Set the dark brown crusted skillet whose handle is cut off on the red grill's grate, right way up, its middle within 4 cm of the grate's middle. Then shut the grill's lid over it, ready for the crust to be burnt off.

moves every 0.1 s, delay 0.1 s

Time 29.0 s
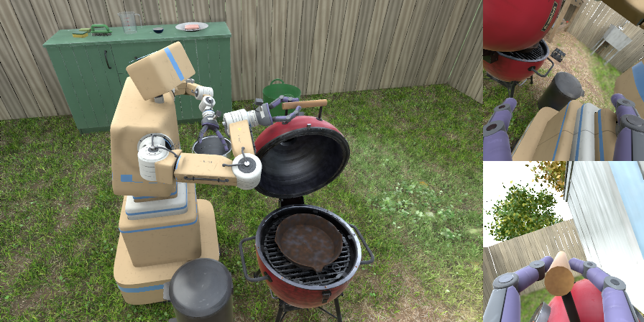C538 R549625497596471506517538409018t500479646i500514644e503650434 L466696541519540410426446460126t500575646i500426647e419672647

R505502462518501503500i500511503
R505502464519501503500t500499500i500505502
R504503468518501503500i500501501
R504502470518500503500i500498500
R504502472517500502500t500501500
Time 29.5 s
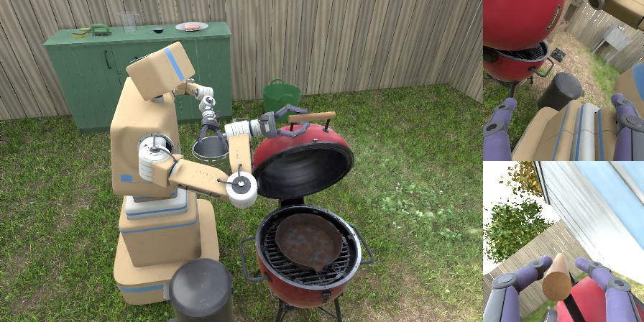C538 R552628477597476496513566426031t500476646i500524647e499655419 L466696541519540410426446460126t500575646i500426647e419672647

R503503473517501502500
R503504473517501503500
R503505473518500503500i500498499
R503505473518500503500
R503505473518500503500i500497499
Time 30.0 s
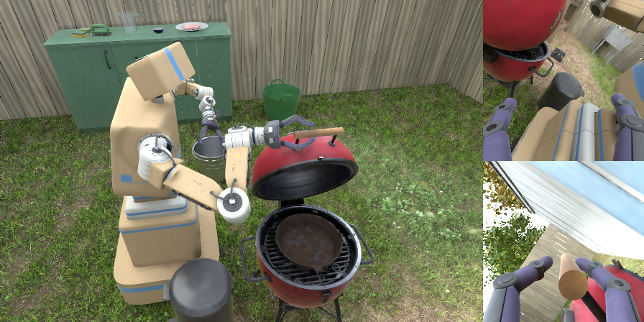C538 R555631461598484489509588452031t500477646i500525647e493660408 L466696541519540410426446460126t500575646i500426647e419672647

R503506473517500502500i500495499
R503507472517500502500
R504509469518500503500i500493498
R504513465517501503500i500491498
R505517460517501503500i500490498
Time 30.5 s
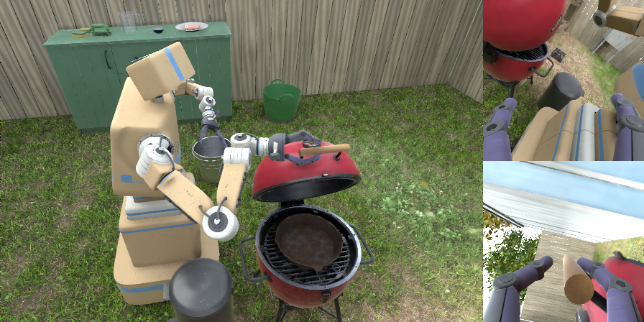C538 R558636445599495486503599485033t500477646i500527648e484667397 L466696541519540410426446460126t500575646i500426647e419672647

R505520457516500502500i500489498
R505523458513500501500i500488497
R505526458512500501500i500487497
R505529459512501502500i500485496
R505531463511501502500i500484496
